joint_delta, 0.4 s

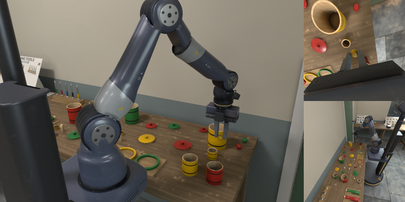R joints 34 41 88 0 52 -34, 443 -254 926, 0 0 -100, 0 -100 0, 21. Torso joints 530. Base. Camera -416 -482 1432, 79 49 -38, 51 -86 -4

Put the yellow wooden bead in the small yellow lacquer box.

R456538510503453542490 B500500500
